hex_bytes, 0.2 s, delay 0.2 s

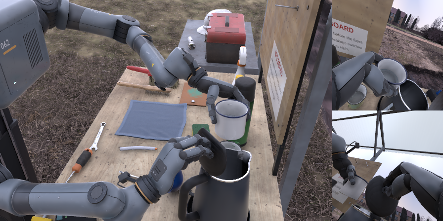R 76 472 534, 86 16 49, 15 -99 6, 5, tips 18 36 123, 24 55 125, 6 61 125, -13 50 121. L 169 489 685, 14 57 -81, -98 -1 -18, 74, tips 17 -3 124, 28 -94 125, 6 -95 124, -17 -91 121. Camera 761, 0 56 83, 100 1 0

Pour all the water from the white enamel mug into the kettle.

801800801800800800FFF8008008008008008008008008008008008008C57118F98257D88526227EB7F77FB8008008008008008007F47F57FE
